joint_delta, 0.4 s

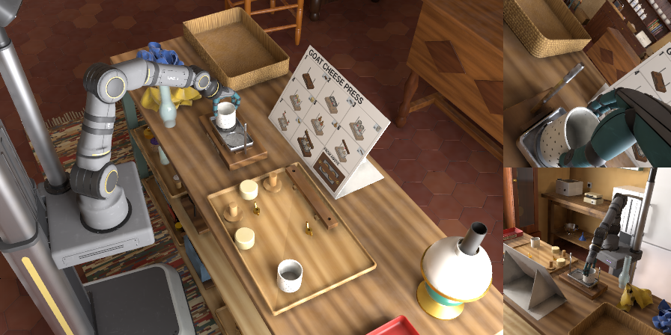R joints -54 24 -27 101 5 22 10, 495 258 909, 0 0 -100, 95 31 0, 59, tips 14 2 105, 18 73 106, 4 74 105. Torso joints 480. Camera 149 -1021 2084, 22 63 -74, 95 -32 1

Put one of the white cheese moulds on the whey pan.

R502505503503502493499485t500516500i500490500m500495500
